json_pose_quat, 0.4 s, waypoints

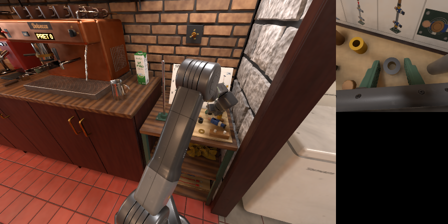R 499 -525 17, 63 -11 -77, -17 -98 0, 45. Base. Camera -86 -30 530, 77 -25 -59, -31 -95 0
{"arm": {"position": [0.499, -0.525, 0.017], "rotation": [0.030, 0.937, -0.082, 0.339], "gripper": 0.045}, "base": [0.000, 0.000, 0.000]}

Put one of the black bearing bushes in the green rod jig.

{"arm": {"position": [0.499, -0.526, 0.017], "rotation": [0.030, 0.937, -0.083, 0.338], "gripper": 0.000}}
